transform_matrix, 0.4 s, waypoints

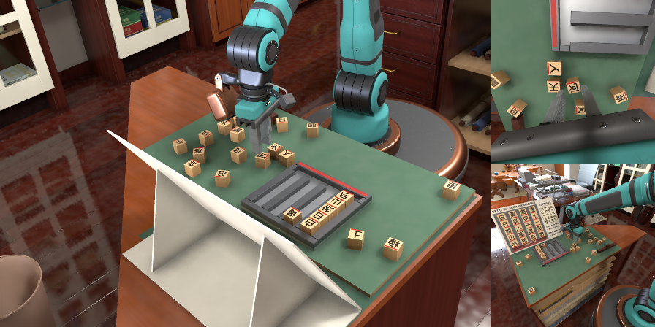R 560 250 779, 0 0 -100, 88 48 0, 31. Camera 1037 1112 1430, -37 -73 -58, -86 51 -9
matrix: -0.482 0.876 -0.002 0.560 0.876 0.482 0.000 0.250 0.001 -0.002 -1.000 0.779; gripper: 0.031

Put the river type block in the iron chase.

matrix: -0.488 0.873 -0.001 0.560 0.873 0.488 0.001 0.250 0.002 0.000 -1.000 0.768
